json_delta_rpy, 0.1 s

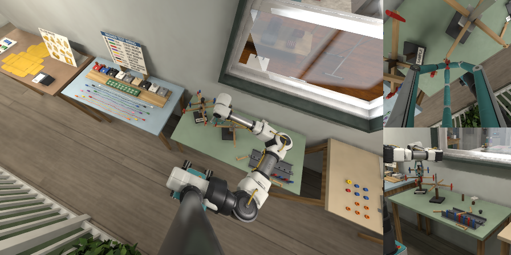R 503 5 261, 2 -3 -100, -93 -36 -1, 8, tips 0 -9 199, 9 6 199, -10 6 199. Base. Camera 38 17 1178, 35 15 -92, 39 -92 0

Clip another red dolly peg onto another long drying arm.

{"arm": {"position": {"x": 1.2, "y": 1.1, "z": -2.0}, "grip": 0.00}}
